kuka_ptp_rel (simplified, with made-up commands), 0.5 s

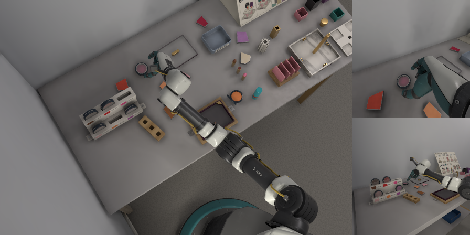R joints 47 23 63 -3 -58 79, 700 -493 58, 61 18 -77, 29 -96 0, 46, tips 15 5 125, 15 88 126, 6 43 74, -10 40 66, -22 39 59. Torso joints 267. Base. Camera 353 47 1485, 10 -27 -96, -90 -44 3

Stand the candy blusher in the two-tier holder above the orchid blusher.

PTP_REL {A1 0.63, A2 -0.60, A3 -2.33, A4 -1.19, A5 1.67, A6 0.89}
GRIP(45.3)
